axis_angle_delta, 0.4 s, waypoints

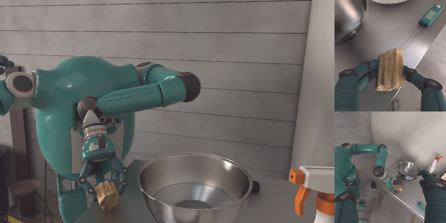R 394 -271 1269, 14 93 -34, 99 -11 11, 126, tips 0 -75 146, 12 74 147, -12 74 147. L 492 -77 939, 58 -2 -81, -12 -99 -6, 46, tips 0 31 145, 12 -32 146, -12 -32 146. Camera 1161 -257 1352, -85 45 -28, 47 88 0

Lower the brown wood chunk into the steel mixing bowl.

right position: 0.0 0.0 0.0
left position: 1.0 0.9 8.7; rotation: -0.10 -0.05 -0.99 0.3; gripper: 3.1; thumb: 0.0 -1.0 -0.2; index: 0.0 0.9 -0.2; middle: 0.0 0.8 -0.2
